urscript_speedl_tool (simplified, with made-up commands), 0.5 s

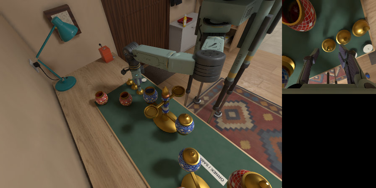R -96 583 588, 0 100 0, -12 0 99, 59. Base. Camera 664, -11 75 65, 99 14 0

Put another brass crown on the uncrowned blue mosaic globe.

speedl(in_tool([0.000, -0.001, 0.037, 0.00, 0.00, 0.00]), a=5)
rq_move(197)
set_base([0.000, 0.000, 0.000])
